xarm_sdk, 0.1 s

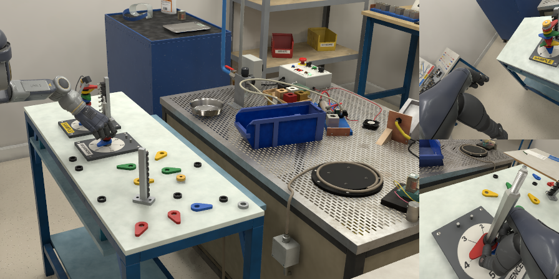R 546 -434 44, 33 -24 -91, -58 -81 0, 11, tips 17 29 106, 17 65 108, 6 43 68, -10 42 60, -22 40 54. L 492 -50 342, 0 0 -100, -100 0 0, 96, tips 15 12 123, 21 -106 124, 4 -106 125, -13 -107 122, -28 -104 102. Base. Camera -1335 -691 886, 91 -5 -41, -5 -100 2
right.set_servo_cartesian([545.9, -433.9, 43.5, 180.0, -24.1, -35.5])
right.set_gripper_position(94)
right.move_thumb(17.5, 28.5, 106.3)
right.move_index(17.5, 64.8, 107.9)
right.move_middle(6.3, 43.5, 67.8)
right.move_ring(-9.6, 41.9, 59.5)
right.move_little(-21.5, 40.0, 54.3)
left.set_servo_cartesian([491.5, -49.7, 341.7, 179.9, 0.1, -89.9])
left.set_gripper_position(850)
left.move_thumb(15.0, 12.0, 123.1)
left.move_index(21.1, -105.6, 124.2)
left.move_middle(3.9, -106.2, 125.3)
left.move_ring(-12.6, -106.9, 121.5)
left.move_little(-28.2, -104.4, 102.2)
base.move(0.0, 0.0, 0.0)

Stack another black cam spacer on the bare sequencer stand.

right.set_servo_cartesian([545.9, -434.4, 42.7, 180.0, -24.0, -35.5])
right.set_gripper_position(93)
right.move_thumb(17.5, 27.5, 106.8)
right.move_index(17.5, 65.3, 107.9)
right.move_middle(6.3, 43.5, 67.9)
right.move_ring(-9.7, 41.9, 59.1)
right.move_little(-21.3, 40.0, 54.3)
left.set_servo_cartesian([491.5, -49.6, 341.6, 179.9, 0.0, -89.9])
base.move(0.1, 0.2, 0.0)
